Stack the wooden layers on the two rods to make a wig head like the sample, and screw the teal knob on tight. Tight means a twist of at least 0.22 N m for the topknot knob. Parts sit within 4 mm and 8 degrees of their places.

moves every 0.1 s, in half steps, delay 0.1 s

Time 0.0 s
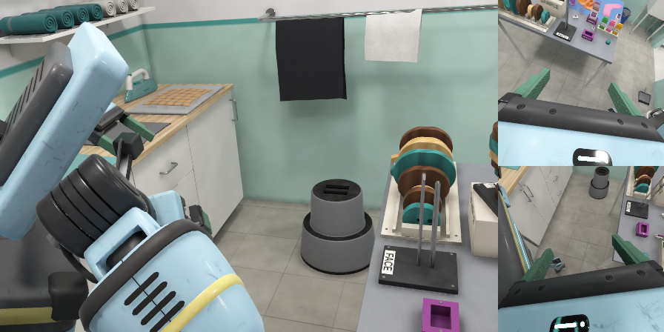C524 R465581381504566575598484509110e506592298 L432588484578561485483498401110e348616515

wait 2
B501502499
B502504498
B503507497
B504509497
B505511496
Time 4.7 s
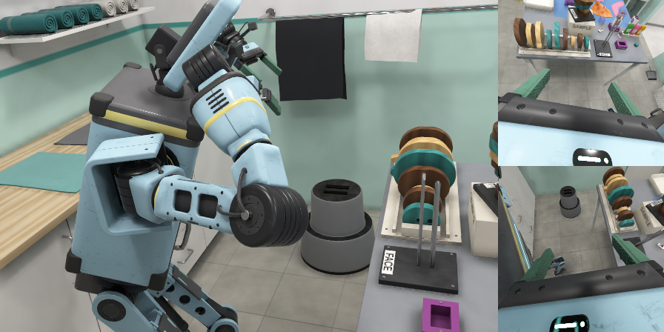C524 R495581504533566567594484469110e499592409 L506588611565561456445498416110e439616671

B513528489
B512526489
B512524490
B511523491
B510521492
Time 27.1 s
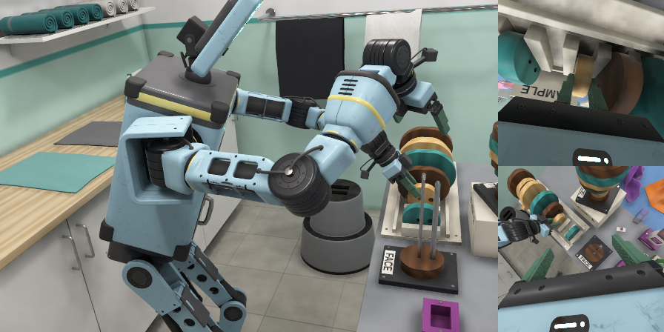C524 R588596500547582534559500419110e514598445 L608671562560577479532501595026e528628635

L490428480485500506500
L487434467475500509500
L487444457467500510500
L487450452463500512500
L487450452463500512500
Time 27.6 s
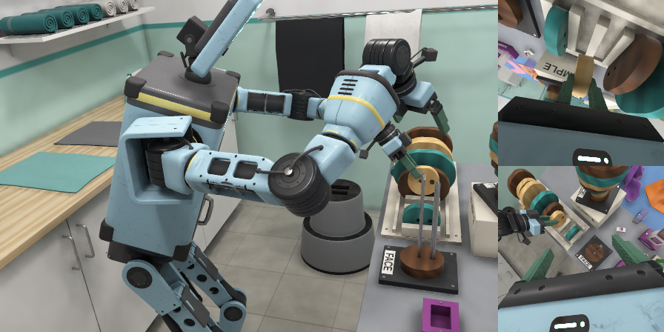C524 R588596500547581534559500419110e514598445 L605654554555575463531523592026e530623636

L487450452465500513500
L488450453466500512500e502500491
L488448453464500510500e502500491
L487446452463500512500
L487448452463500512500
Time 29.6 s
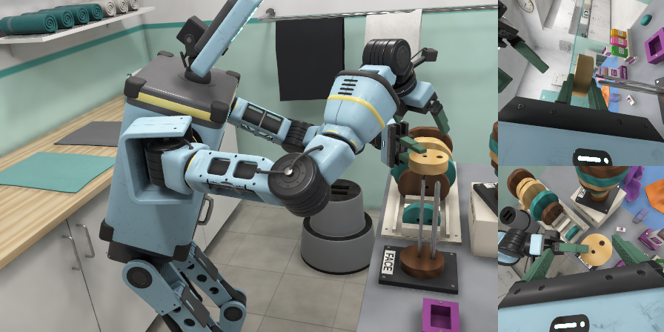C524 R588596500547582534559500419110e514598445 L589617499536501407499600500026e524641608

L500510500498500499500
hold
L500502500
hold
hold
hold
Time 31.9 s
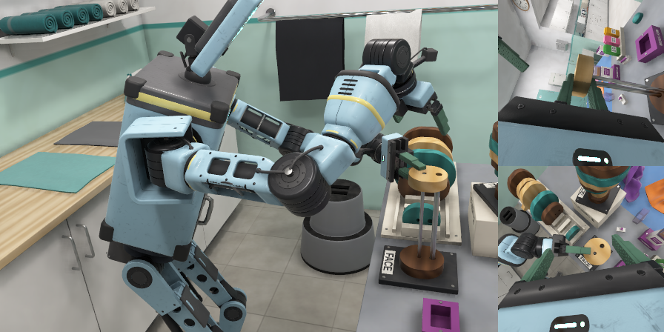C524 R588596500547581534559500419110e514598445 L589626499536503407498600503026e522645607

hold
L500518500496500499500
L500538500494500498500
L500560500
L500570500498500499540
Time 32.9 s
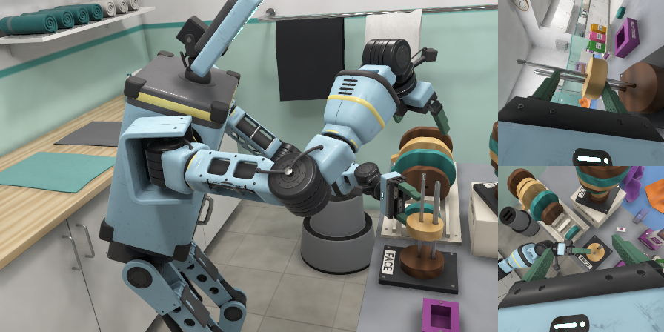C524 R588596500547582534559500419110e514598445 L589655499536500407499600500082e511657601

L499554502
L494532511500500500492
L491520521
L493506522500500500508
L494502518
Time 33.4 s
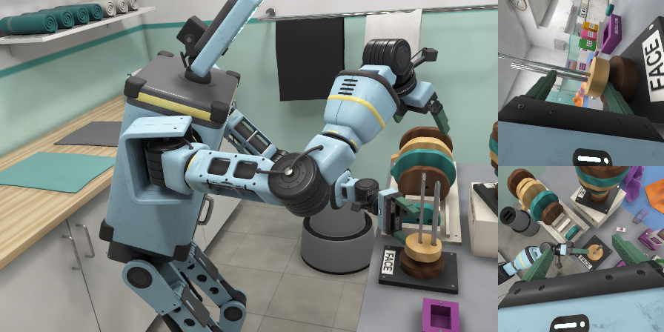C524 R588596500547581534559500419110e514598445 L587666502536500407499600500088e506661598

L494500518
L493500520
L491500521
L491500518e496508525
L496500512e499504517
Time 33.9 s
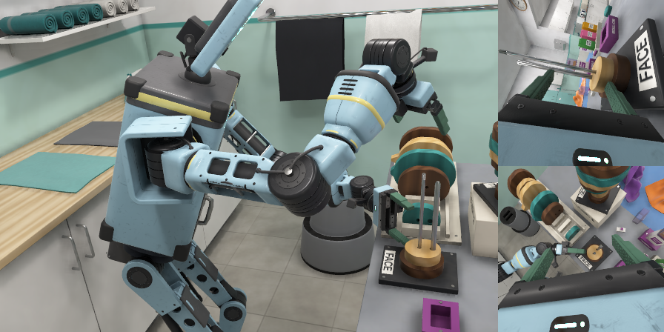C524 R588596500547581534559500419110e514598444 L585666507536501407499600500096e504664603

Le501502506
hold
hold
L494496534507500498496
L490492565514500495486
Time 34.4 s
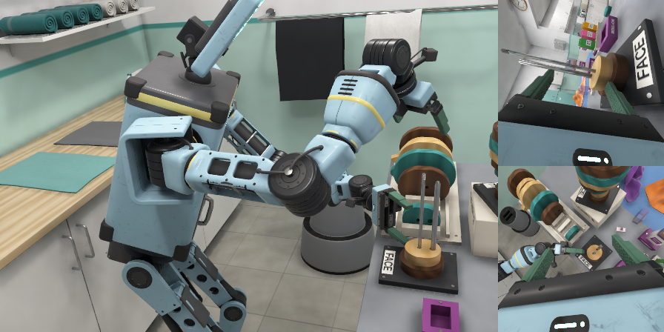C524 R588596500547581534559500419110e514598445 L585666508536501407499600501096e504665606

L495488582523500493500
L502480580532502492476e535460608
L506478578536502490500
L508480582539502489476
L508480582537502491500
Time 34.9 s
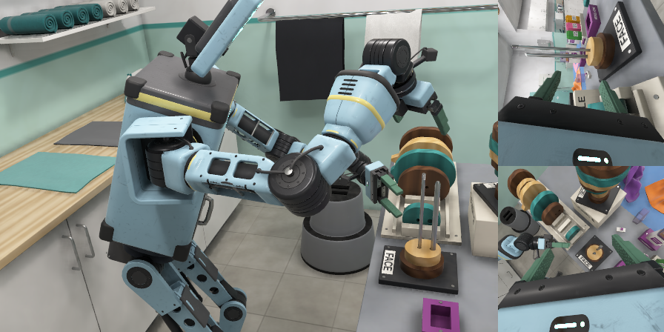C524 R588596500547581534559500419110e514598445 L585661530537522410507596526066e510659631

L508476582536502490491
L508478582536504490500
L509480580537504491493
L512482580537502491500
L515486579536502490497e509448545
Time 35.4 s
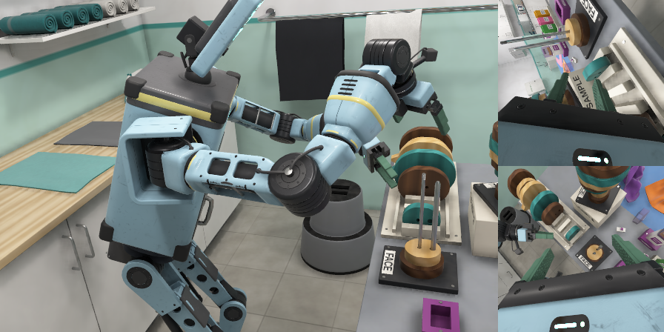C524 R588596500547581534559500419110e514598445 L587655552538548421517581557046e514646648

L519488580537502488500e509448540
L523492578537502488500e508452532
L526496578537502491500
L529496578537502491500
L530500576536502490500
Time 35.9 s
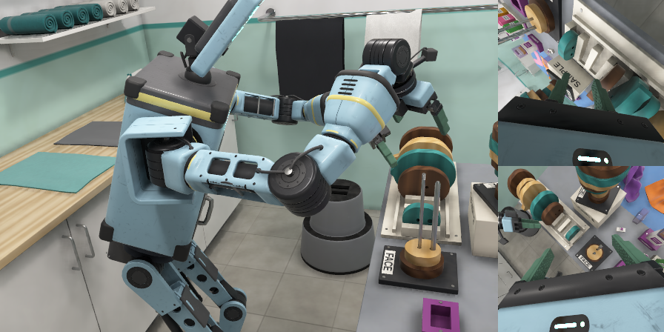C524 R588596500547581534559500419110e514598445 L593653573543568440525555580043e516633658

L533500576536502490500
L533500576537500491500
L531498577537500491500
L531498577536502490500
L531500574536502490500
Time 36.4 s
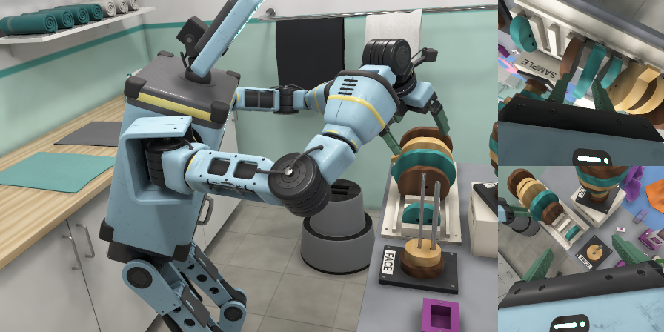C524 R588596500547581534559500419110e514598445 L601653593549580465530523593043e518625662

L527498564530500490500
L519498545520500493500e502480507
L510498526512500497500
L504500511506500499500
hold
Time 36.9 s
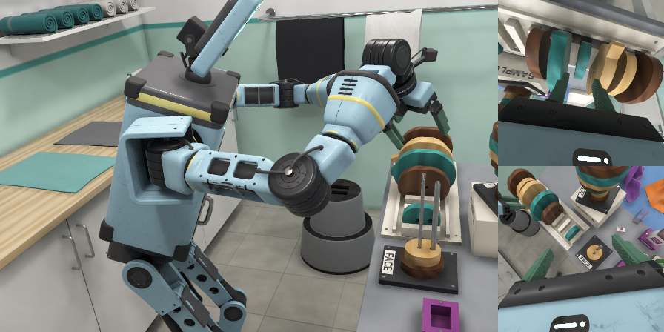C524 R588596500547581534559500419110e514598445 L607652606554582481532502595043e518620664

hold
L500500500
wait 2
L511516496
L523534493
L530548490
L533548490
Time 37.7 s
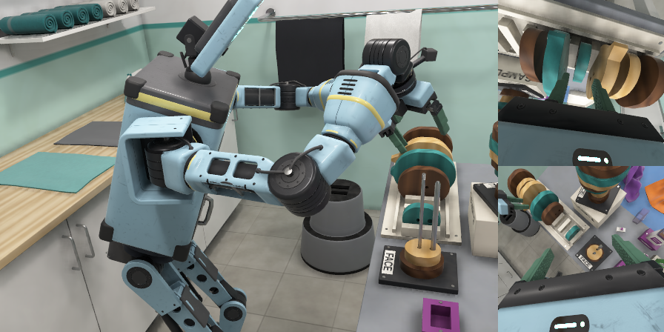C524 R588596500547581534559500419110e514598445 L610657605554582481532501595043e519621662

L533550487
L531550489
L530544490501500498500
L526538492
L515522494
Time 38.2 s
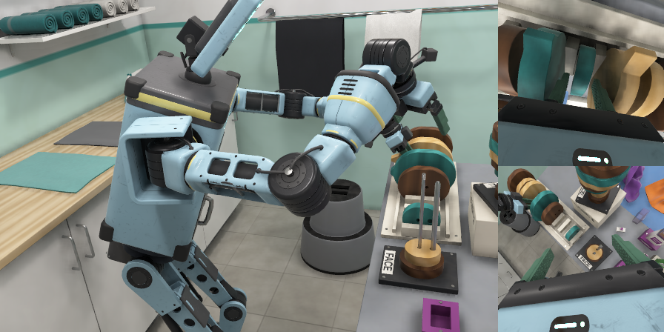C524 R588596500547582534559500419110e514598445 L618670602554582481532501595043e522626653

L504508498
hold
L499500502500500500460
L500500500500500500460
L500500500500500500462
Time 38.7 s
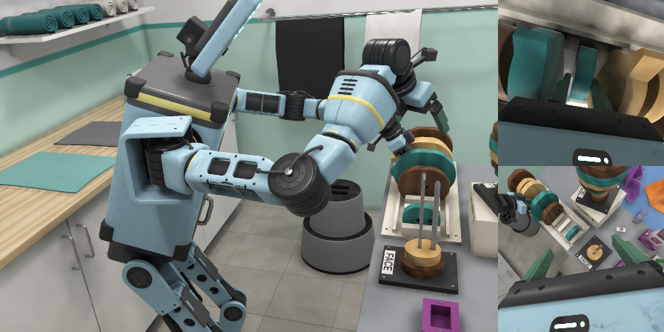C524 R588596500547581534559500419110e514598445 L619672602554582481532501595031e523627651

hold
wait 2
L500472500
L500444500
L496420502
L490410503e505458516
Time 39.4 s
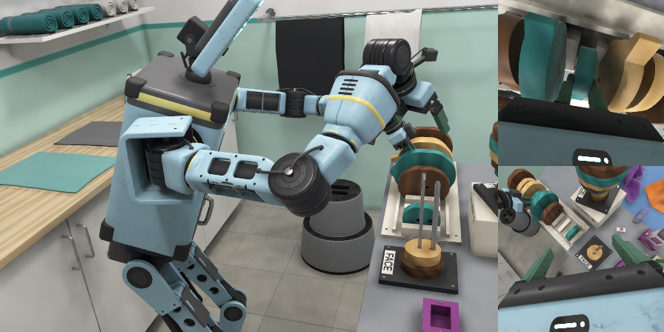C524 R588596500547581534559500419110e514598445 L619666602554582481532501595027e524625651

L488398503e505450516
L486396505e505452514
L484394501497500500500e505452509
L482400494495500504500
L479414469484500505500
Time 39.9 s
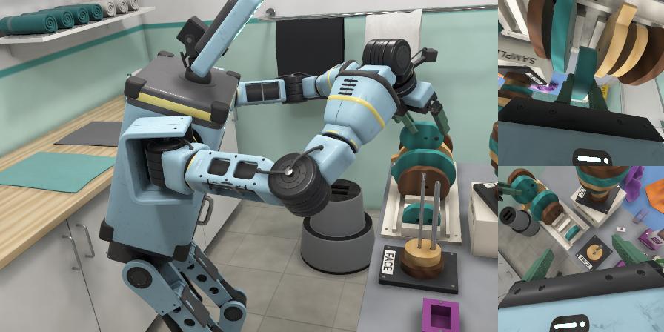C524 R588596500547581534559500419110e514598445 L616637602554582480532502595027e525613655

L475442440474500508500
L475468425469500511500
L474482419466500512500
L474492419464500510500
L475492418464500510500
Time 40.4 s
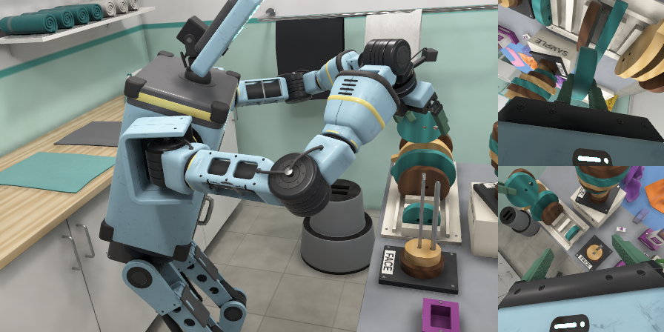C524 R588596500547582534559500419110e514598445 L609625585546579459531529591027e527611652

L475492418463500512500
L475492418465500513500e505522481
L475490420466500512500e502522481
L475488420464500510500e503528477
L475488420464500510500
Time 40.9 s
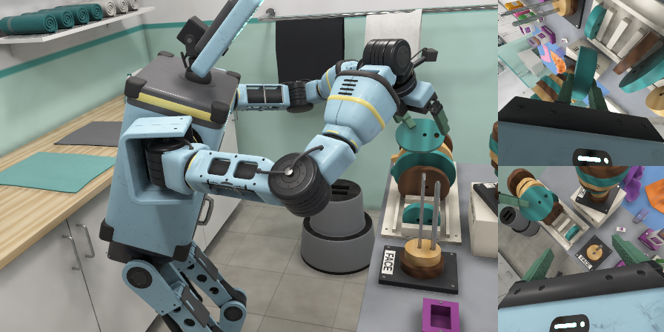C524 R588596500547581534559500419110e514598445 L602622563538566435525560576027e528617646

L475492420464500510500
L475486420464500510500
L474488422463500512500
L474488422463500512500
L476488423466500512500
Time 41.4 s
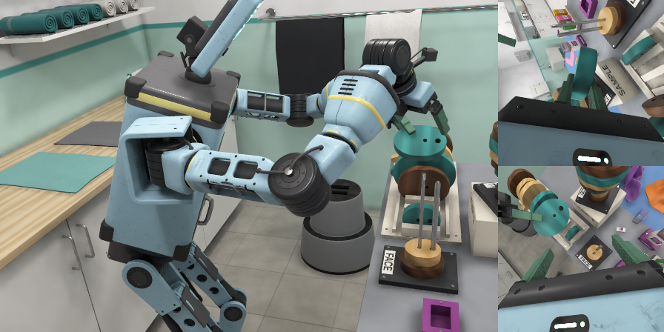C524 R588596500547581534559500419110e514598445 L595620542532545417517584552027e528627638

L477488424466500512500
L476488423464500510500e492536458
L476488423464500510500
L476486423464500510500
L474490419464500510500
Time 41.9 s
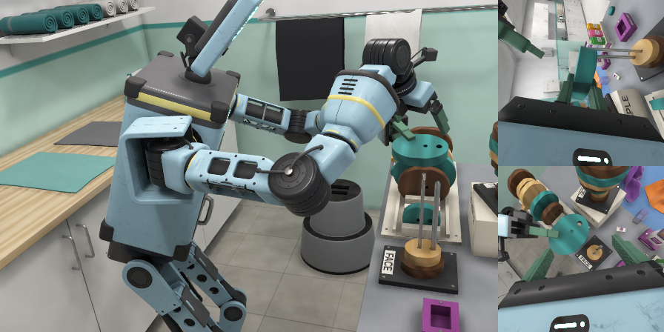C524 R588596500547581534559500419110e514598445 L589617522529520406507597522027e526637626

L473492416466500512500
L475496425475500509500
L479504439486500505500
L488510466493500502500
L496512489497500500500
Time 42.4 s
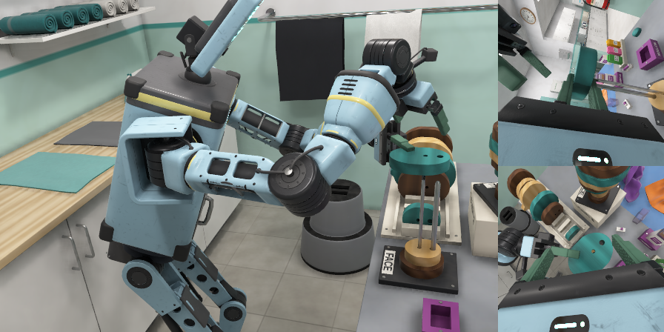C524 R588596500547581534559500419110e514598445 L583616503528501404499600500027e522645610

L499510502
L499506502
hold
hold
hold
hold
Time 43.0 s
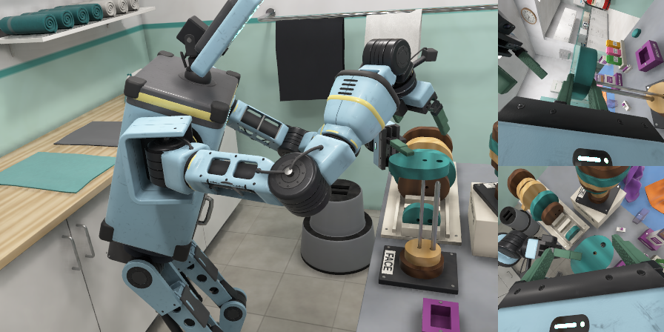C524 R588596500547581534559500419110e514598445 L583618502528500404499600500027e521647609

L500502500
L500504500
L498508499
L498508499
L500510500
L500510500502500501500
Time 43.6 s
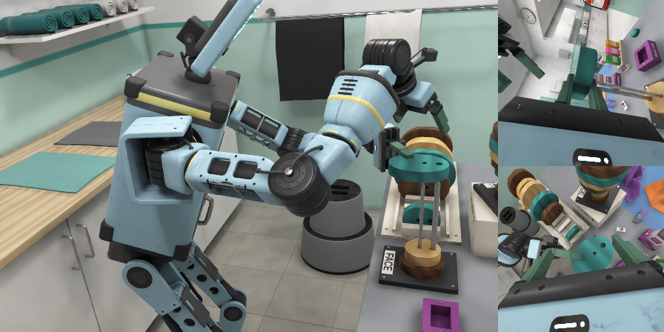C524 R588596500547581534559500419110e514598445 L583620502528500404499600500027e520647609

L500510500505500504500
L501508498506500502500
L501508498506500502500
L500510500
L500510500
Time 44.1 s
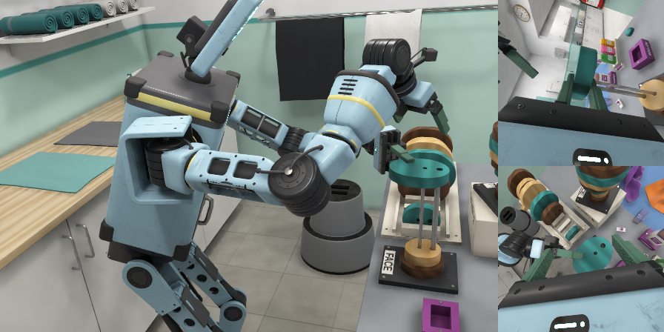C524 R588596500547581534559500419110e514598445 L583623502528505404497600504027e521647609

L500510500
L500510500497500500500
L500512500496500499500
L499510502497498498500
L499506502497498498500
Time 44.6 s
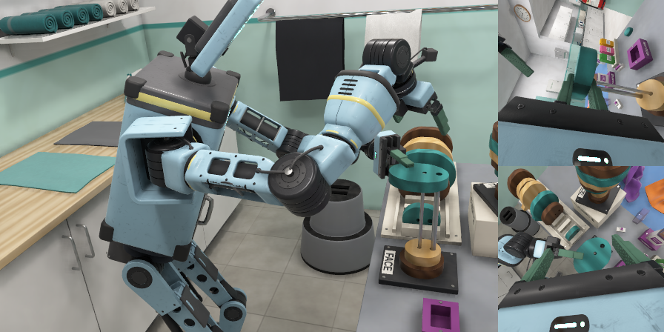C524 R588596500547581534559500419110e514598445 L583626502528503404497600503027e519649609

L500502500498500499500
L500500500
hold
hold
L500518500497500498500
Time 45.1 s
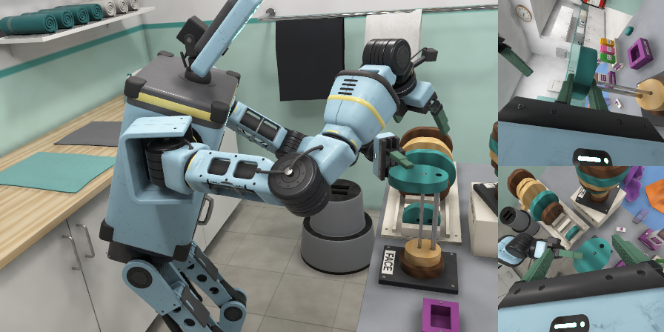C524 R588596500547581534559500419110e514598445 L583627502529503404498600502027e519650609

L500538500494500498500
L500558500
L498570499498500499525
L498582499
L500586500
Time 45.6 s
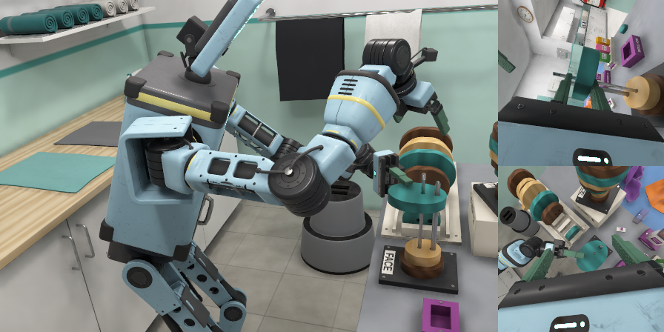C524 R588596500547582534559500419110e514598445 L583640502529500404499600500041e514656608

L500590500
L500588500
L500574500
L499556502500500500516
L497536508
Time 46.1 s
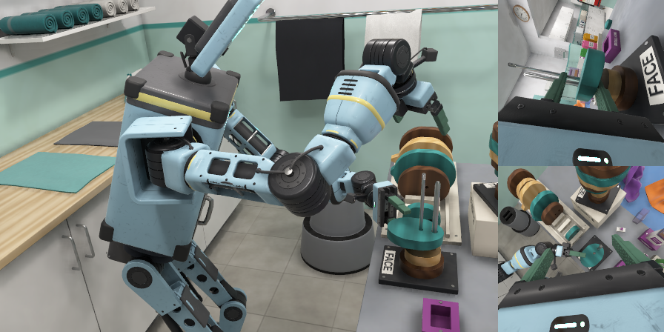C524 R588596500547582534559500419110e514598445 L583663503529500404499600499052e505663602

L495520516500500500509
L493522522
L492522530e497512533
L490522533
L490522535
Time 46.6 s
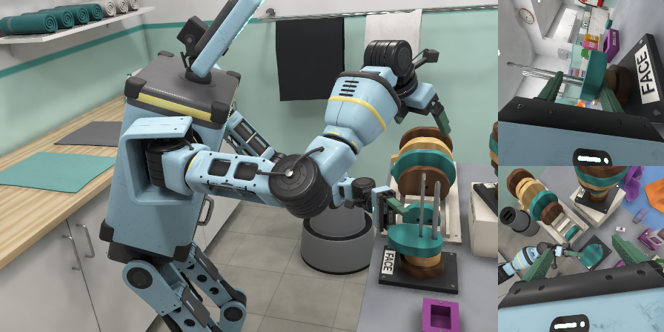C524 R588597499547581534559500419110e514598444 L582664504529496404502600496065e503664601

L493506535
L496498522
L494502518
L493500515
L496500512
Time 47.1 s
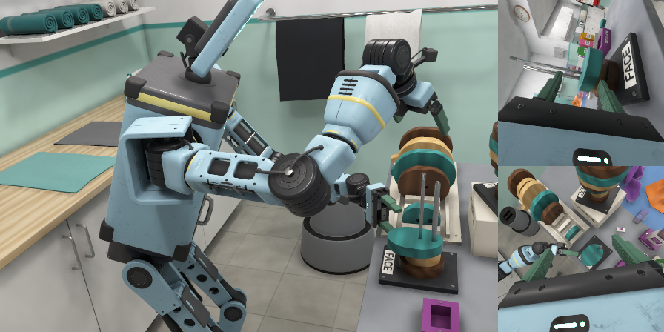C524 R588596500547581534559500419110e514598445 L580667511529500404499600499066e501667609

L499500504
hold
hold
L498498529507500498497
L497496556516500495493
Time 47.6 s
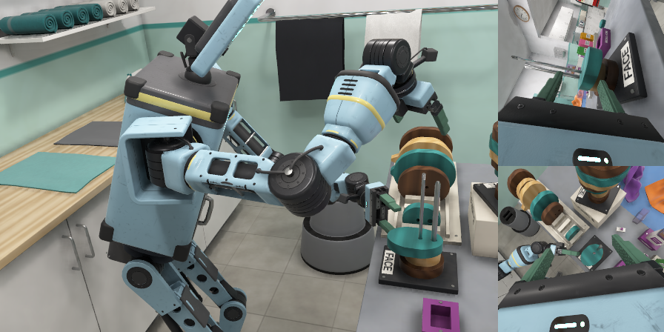C524 R588596500547581534559500419110e514598444 L579667513529500404499600500066e501668610

L504494564527500491500
L513490553533500490496
L518490549534500488500
L518492549535502487496
L518490549537502488500
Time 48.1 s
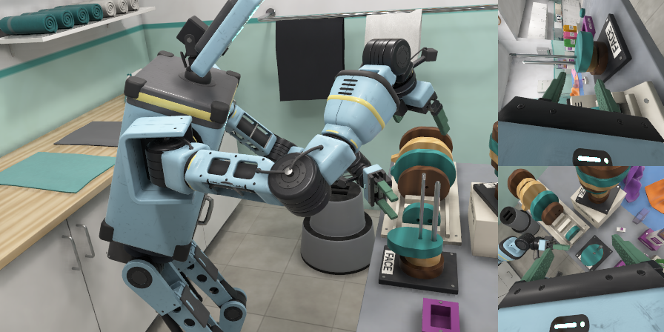C524 R588596500547581534559500419110e514598445 L582664528530523407508596527051e507662628

L518488552537500488496
L518488552536500490500
L518488552536500490497
L518488549537500488500e526452532
L518490552535500487500
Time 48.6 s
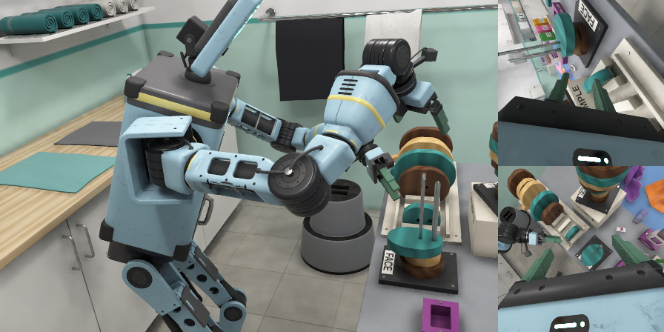C524 R588596500547581534559500419110e514598444 L587661542534549420518580557044e515651639

L520488553534500488500
L518488552536500490500
L518486552537502488500
L518486555537502488497
L518486555536500490500
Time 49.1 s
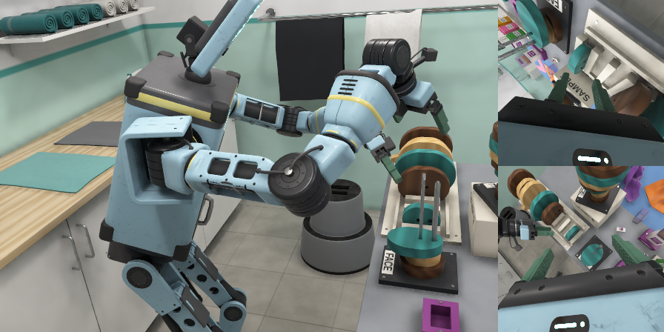C524 R588596500547581534559500419110e514598445 L592657556540569439527555579044e520639645

L517486553536500490500
L518484555537500488500
L520484553537500488500
L520484553535500487500
L520484553534500488500
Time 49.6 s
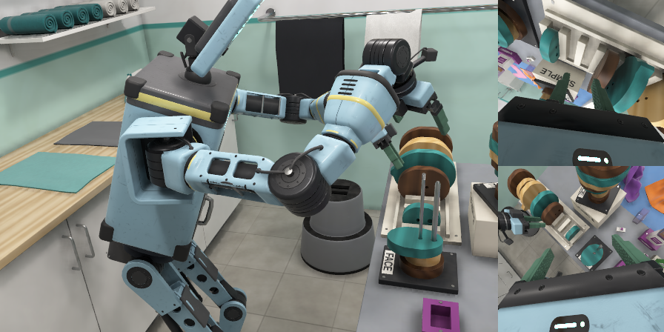C524 R588596500547581534559500419110e514598445 L597653570548580464531522592041e524629648

L516486545529500492500e507468508
L510490533520498493500
L507494518512500497500
L502498507507500498500
hold
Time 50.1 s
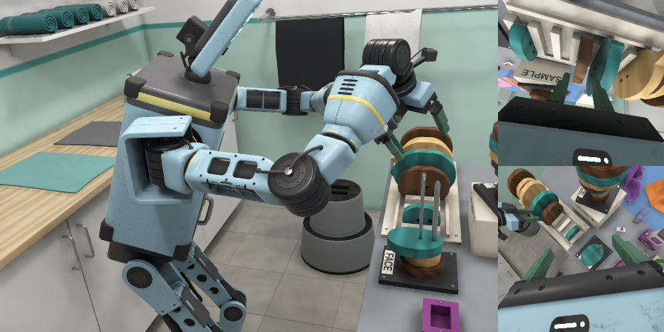C524 R588596500547581534559500419110e514598445 L600650580553582481532501595041e525623650

hold
hold
L511514499
L522530494
L527540491
L529542492
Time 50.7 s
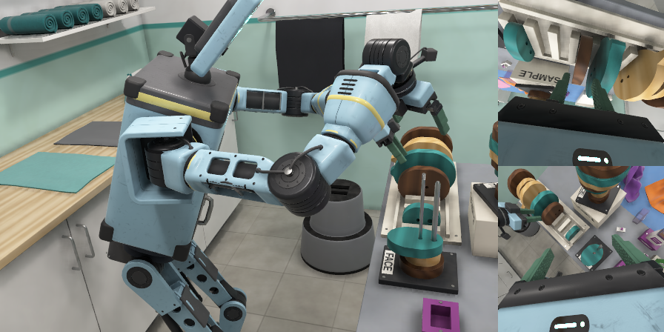C524 R588596500547581534559500419110e514598445 L602654579554582481532501595041e525624648

L529544492
L530546490
L527540491
L522532494
L512520497
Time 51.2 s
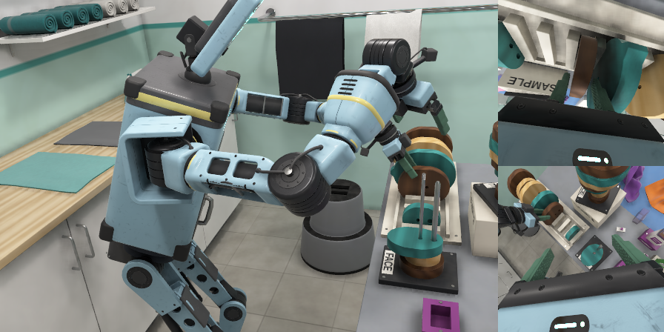C524 R588596500547582534559500419110e514598445 L610665577554582481532501595041e527628641

hold
hold
L498500499500500500460
hold
hold
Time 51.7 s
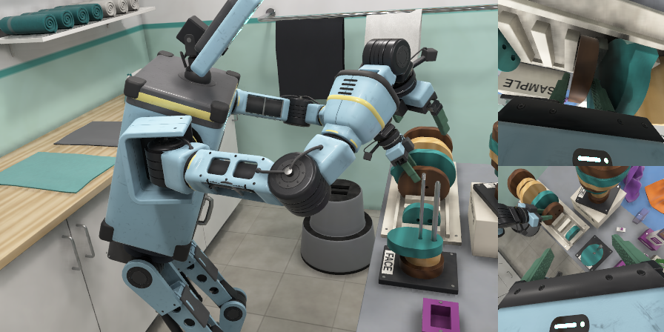C524 R588596500547581534559500419110e514598445 L611668576554582481532501595036e527629640

hold
hold
hold
L500472500
L501444498499500502500e509470505
L496426489492500501500e511466506
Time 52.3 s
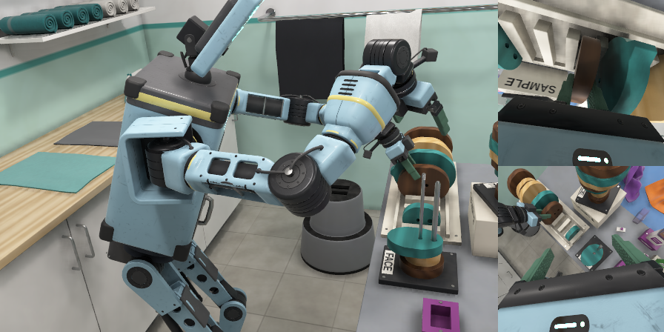C524 R588596500547582534559500419110e514598445 L611664576553582481532501595027e527628640

L487430477484500505500
L482438461474500508500
L481450450469500511500
L479458446466500512500
L480456447463500512500
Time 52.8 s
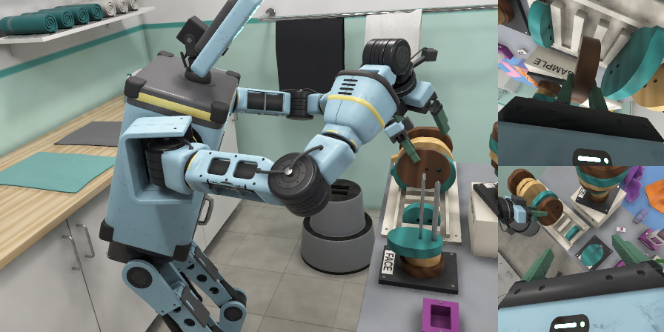C524 R588596500547581534559500419110e514598445 L607648567548580464531523592027e529623640

L480456447463500512500
L480456447464500510500
L479454446464500510500
L480456447464500510500
L482456448463500512500e500510487
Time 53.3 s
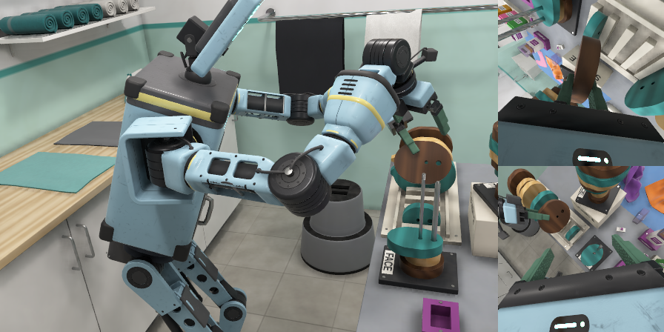C524 R588596500547581534559500419110e514598445 L602636553539569439526555579027e529626636

L481454450463500512500
L481454450464500510500
L481456450464500510500
L482452448463500512500
L479452449463500512500
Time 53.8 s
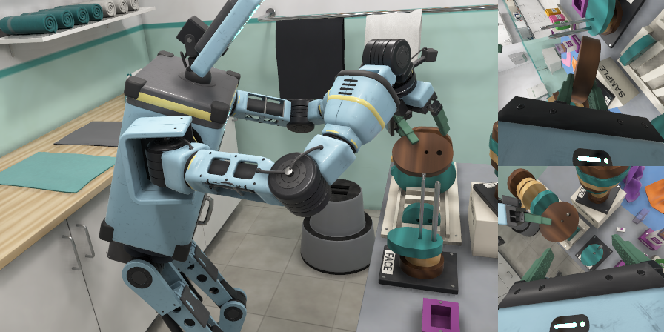C524 R588596500547582534559500419110e514598445 L597624539533549419519581556027e528630632

L479454449466500512500
L480458447466500512500
L476470436463500512500
L473484424463500512500
L470500411463500512500
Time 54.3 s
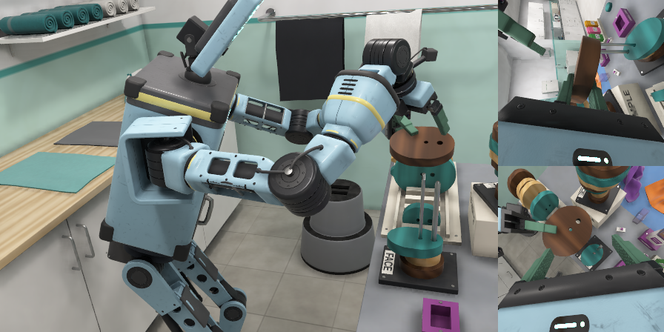C524 R588596500547582534559500419110e514598445 L591614523529523407508596527027e527636623

L470508408464500510500e475544438
L473512421471500508500
L478508440477500507500
L487510467486500505500
L496512489
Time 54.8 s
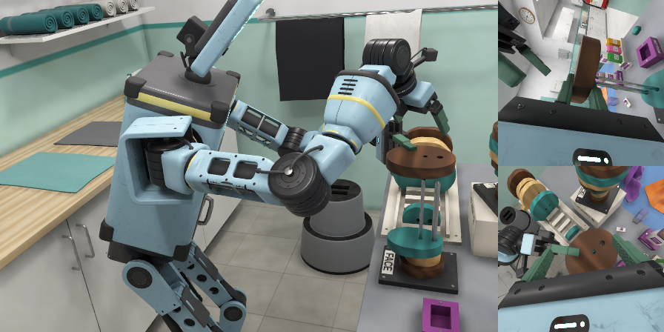C524 R588596500547582534559500419110e514598445 L584616503528501404499600500027e521647608

L500510500
L500506500
hold
hold
hold
hold
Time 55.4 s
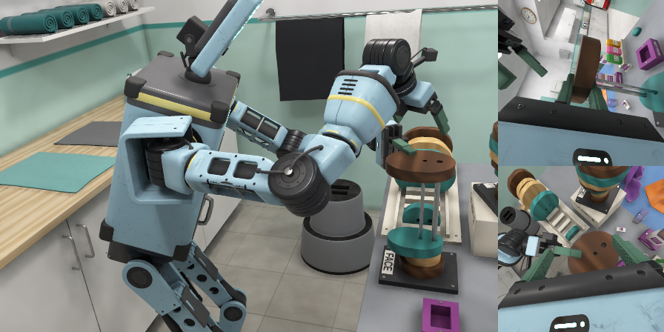C524 R588596500547581534559500419110e514598445 L584618503528500404499600500027e519648606

L499502502
L500504503498498499500
L502508501
L500510500
L498510499
L500510500503500502500
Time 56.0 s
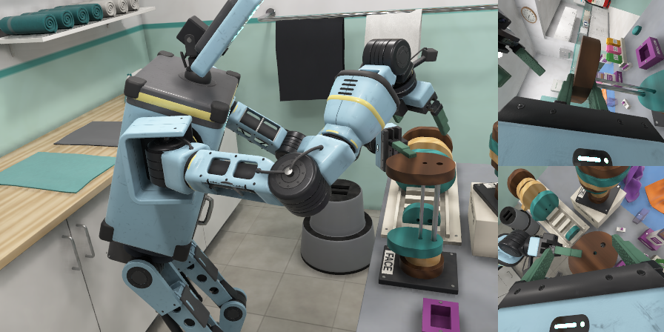C524 R588596500547581534559500419110e514598445 L584620503529500404499600500027e519649606

L501508498505500504500
L501508498506500502500
L501510498506500502500
L500510500
L500512500
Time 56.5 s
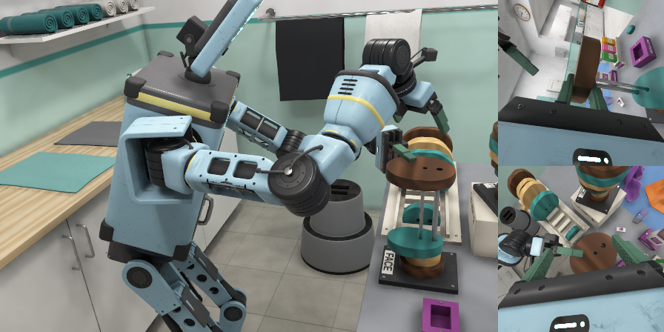C524 R588596500547581534559500419110e514598445 L584623503529505404497600504027e519649607

L500512500
L500510500498500499500
L500510500497500498500
L500510500496500499500
L500506500496500499500
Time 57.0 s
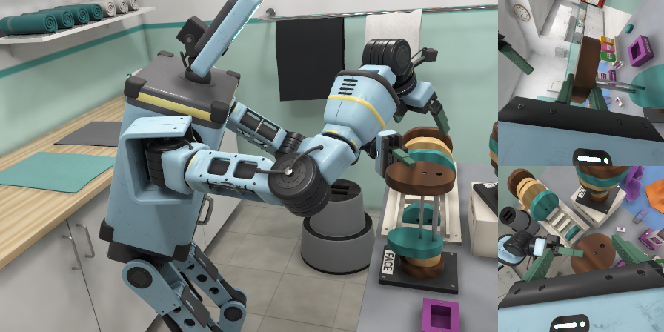C524 R588596500547581534559500419110e514598445 L584626503529504404498600503027e518650607

L500502500
hold
hold
L500518500498500499500
L499542502494500498500
L499568502
